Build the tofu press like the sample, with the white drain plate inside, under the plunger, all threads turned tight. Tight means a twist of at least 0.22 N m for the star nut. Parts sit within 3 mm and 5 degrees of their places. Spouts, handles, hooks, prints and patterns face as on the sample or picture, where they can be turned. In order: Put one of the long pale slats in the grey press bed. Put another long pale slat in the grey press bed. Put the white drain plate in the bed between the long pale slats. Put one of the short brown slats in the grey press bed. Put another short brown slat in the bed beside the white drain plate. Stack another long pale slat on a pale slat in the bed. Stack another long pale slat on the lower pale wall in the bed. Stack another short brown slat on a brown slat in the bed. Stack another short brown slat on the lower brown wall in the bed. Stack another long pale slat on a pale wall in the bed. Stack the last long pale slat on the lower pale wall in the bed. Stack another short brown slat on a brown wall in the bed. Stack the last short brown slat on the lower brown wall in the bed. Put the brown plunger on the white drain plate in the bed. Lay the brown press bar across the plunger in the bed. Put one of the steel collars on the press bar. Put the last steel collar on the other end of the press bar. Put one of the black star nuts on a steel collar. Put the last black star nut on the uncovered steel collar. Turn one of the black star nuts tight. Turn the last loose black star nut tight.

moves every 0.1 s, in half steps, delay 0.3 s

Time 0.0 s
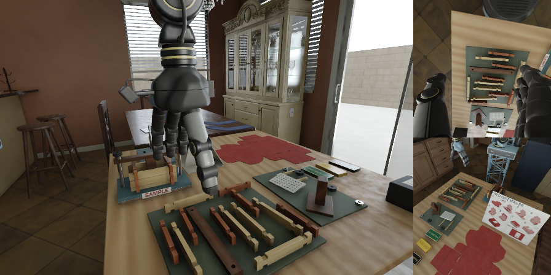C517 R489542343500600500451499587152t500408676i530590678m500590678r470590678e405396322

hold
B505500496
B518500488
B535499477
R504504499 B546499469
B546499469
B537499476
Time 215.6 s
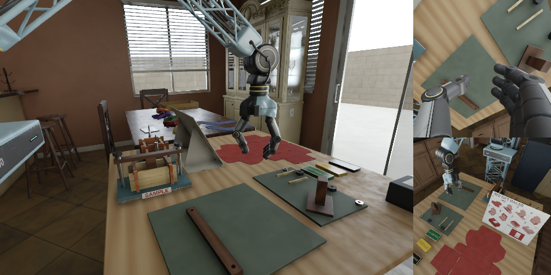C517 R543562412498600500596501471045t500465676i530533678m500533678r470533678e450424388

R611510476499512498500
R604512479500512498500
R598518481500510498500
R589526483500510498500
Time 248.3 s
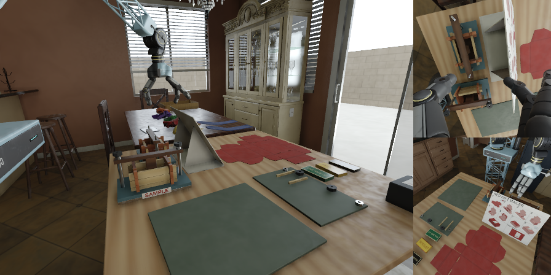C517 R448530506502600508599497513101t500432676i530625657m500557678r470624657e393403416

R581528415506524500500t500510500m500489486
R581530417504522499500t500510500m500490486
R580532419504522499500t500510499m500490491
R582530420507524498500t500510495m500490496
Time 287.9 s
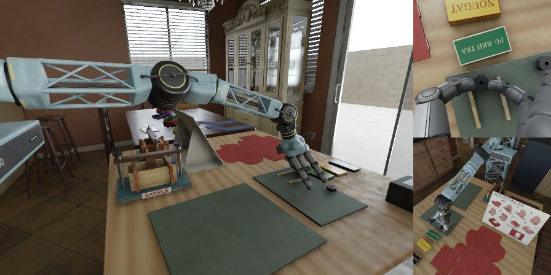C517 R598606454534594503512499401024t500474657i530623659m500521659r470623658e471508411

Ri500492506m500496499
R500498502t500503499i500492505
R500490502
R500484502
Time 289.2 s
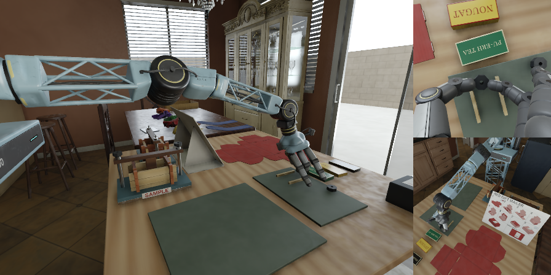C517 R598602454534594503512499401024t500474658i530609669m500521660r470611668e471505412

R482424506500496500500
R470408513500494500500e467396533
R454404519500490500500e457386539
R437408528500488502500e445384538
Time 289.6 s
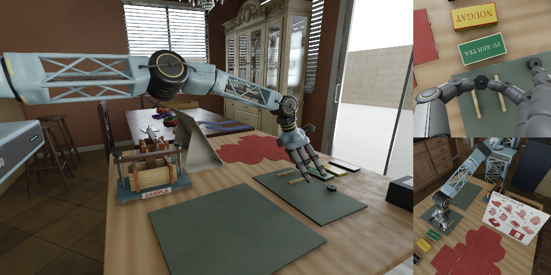C517 R597595455534594503512499401024t500474658i530609669m500521660r470611668e468493415

R428416531500486502500
R419426535498486501500
R414436540498486501500t500503499m500496498
R407444543498486501500i500499501m500495498r500504497
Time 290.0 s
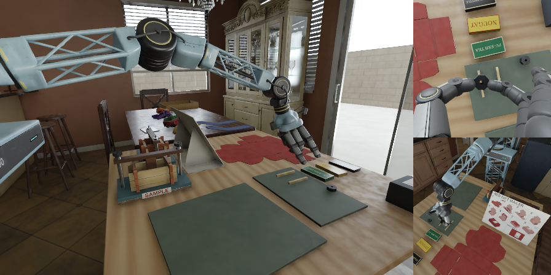C517 R589578458534594506519500402024t500474658i530609669m500521660r470611668e461475420

R405452542498488501500i500497502r500503498
R402456544500488502500i500496502r500502499
R400460545500486502500
R400466545498486501500i500497502
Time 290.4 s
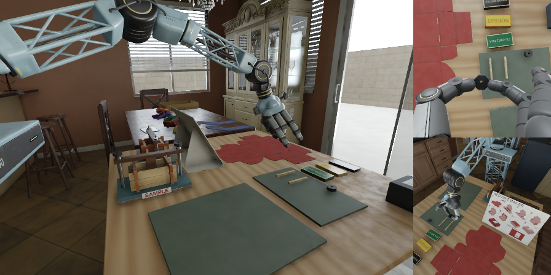C517 R571565466534594509529499404024t500474658i530609669m500521660r470612668e447454426

R398470546498486501500
R399474549500486502500i500498501r500499501
R400474545500486502500i500499500
R398476544498488501500t500502499i500502499m500496498r500501499
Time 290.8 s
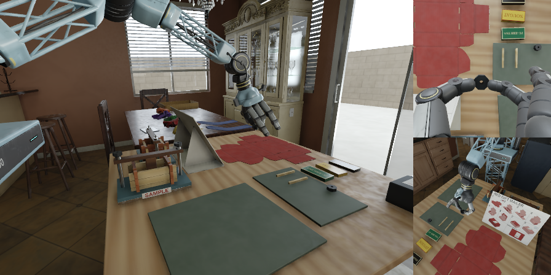C517 R548556476533594512538498408024t500474658i530605671m500521660r470613667e428436429

R397476548498488501500i500505497r500502498
R397476548500486502500i500505497r500504497
R400474547500486502500i500504497
R398474544500486502500
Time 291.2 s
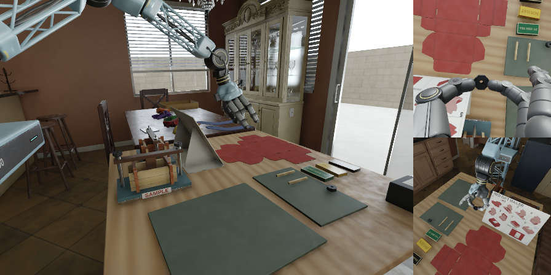C517 R527551486531594514547498412024t500474658i530605671m500521660r470612668e415426430

R396476546498486501500
R398476546498486501500
R400474547500486500500
R398476546500486500500
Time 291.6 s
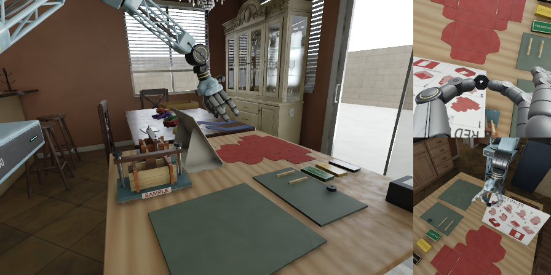C517 R506545496529594517556498417024t500474658i530609668m500521660r470615665e402418430

R398474546500486502500
R397476548500486502500
R398476546500486502500
R398476544498488500500
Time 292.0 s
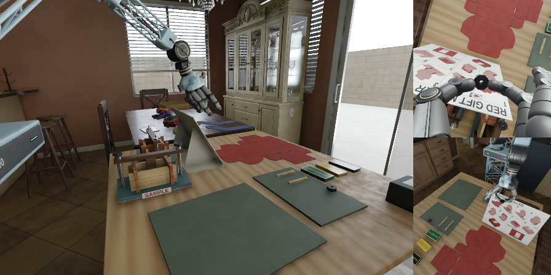C517 R488541504528594519563497422024t500474658i530610668m500521660r470616665e392414429

R400474547498488500500
R398476546500486502500
R400476547500486502500
R400474545500486500500
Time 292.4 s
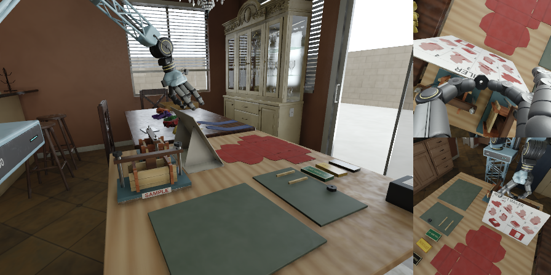C517 R464535515526594521570497429024t500474658i530610668m500521660r470616665e377409427

R398474546500486500500
R398476546500486500500
R400478547500486500500
R397486548500486502500
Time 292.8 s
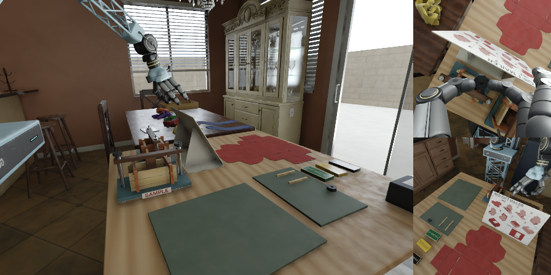C517 R443530525524594523577497436024t500474658i530610668m500521660r470616665e367407426

R396498546498486501500
R410526539500488500500e460518521
R433562530500488500500
R460592519500492500500
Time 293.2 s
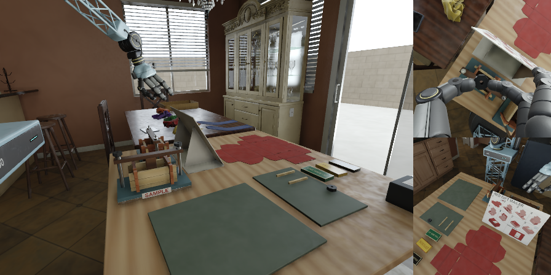C517 R422527534521595525583497444024t500474658i530610668m500521660r470616665e359407426

R486608507
R498608501
R500598498
R502580499t500503499
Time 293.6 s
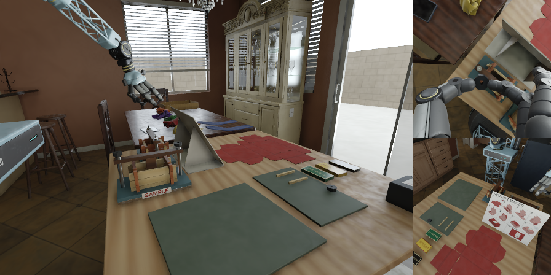C517 R410540540520595526587496450024t500474658i530610668m500521660r470616665e355414434

R500558498i500498501r500499500
R500534498i500496502m500495498r500499501
R500514498i500496503m500496498r500499501
Ri500499501r500502498
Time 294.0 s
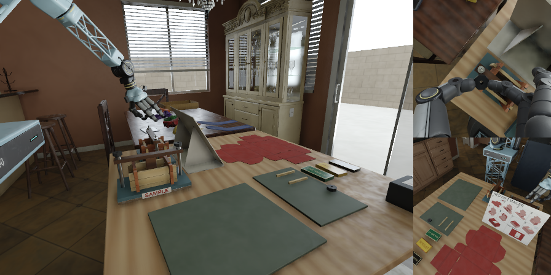C517 R410558540519595526586496450024t500474658i530610668m500521660r470616665e356420440

Ri500502499m500497499r500503498
Rr500503498
R500500502i500503498r500499500
R503500505t500502499m500496498r500501499
